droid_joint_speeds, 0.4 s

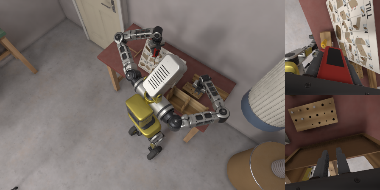R joints 93 32 -98 100 -88 83 55, 438 -104 200, -1 0 -100, 22 -97 0, 18. L joints 132 71 -100 117 116 -111 123, 326 307 401, -2 2 -100, 96 -29 -2, 42. Torso joints 477. Base. Camera -313 -388 1580, 25 35 -90, 79 -61 -2

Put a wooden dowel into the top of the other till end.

[-0.27, -0.47, -0.03, -1.18, -0.05, -0.15, -0.69, 0.84, 0.00, 0.00, 0.00, 0.00, 0.00, 0.00, 0.00, 0.71, 0.000, 0.000, 0.000, 0.000]
